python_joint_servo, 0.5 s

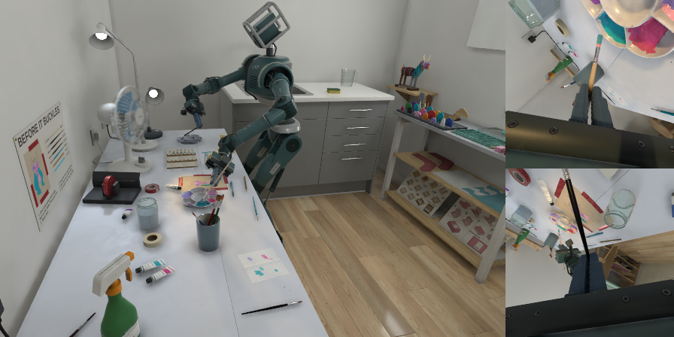R joints 71 -12 -74 57 -83 56 -88, 450 275 205, -14 76 -63, -63 -56 -53, 3. L joints 35 79 -66 84 5 -62 -27, 434 706 107, 37 84 -40, -81 9 -58, 7. Torso joints 370. Base. Camera 572 1831 685, -23 -88 -42, -97 23 3
right.servo_j([1.243, -0.207, -1.285, 0.995, -1.457, 0.979, -1.535])
right.gripper.move(0.003)
left.servo_j([0.610, 1.382, -1.157, 1.459, 0.089, -1.077, -0.464])
left.gripper.move(0.007)
torso.move(0.370)
base.move(0.000, 0.000, 0.000)

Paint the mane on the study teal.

right.servo_j([1.243, -0.209, -1.285, 0.991, -1.456, 0.979, -1.537])
right.gripper.move(0.000)
left.servo_j([0.583, 1.326, -1.170, 1.390, 0.043, -1.053, -0.419])
left.gripper.move(0.000)
